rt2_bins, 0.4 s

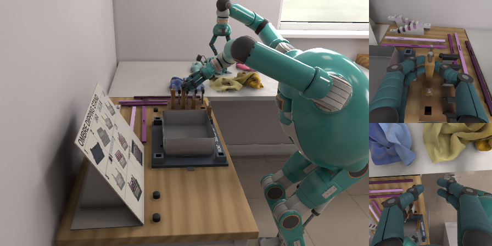R 353 -428 227, 0 -1 -100, -100 0 0, 26, tips 0 -22 145, 12 21 146, -12 21 146. L 553 -150 152, 83 1 -56, 1 -100 0, 13, tips 0 14 145, 12 -16 147, -12 -16 147. Base. Camera 668 1237 648, -8 -89 -44, -100 7 3

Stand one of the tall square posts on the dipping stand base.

0 128 128 128 128 128 128 203 128 128 128 128 128 128 128 128 128 151 162 160 128 128 128 254 128 128 128 128 128 128 128 128 128 128 128 128
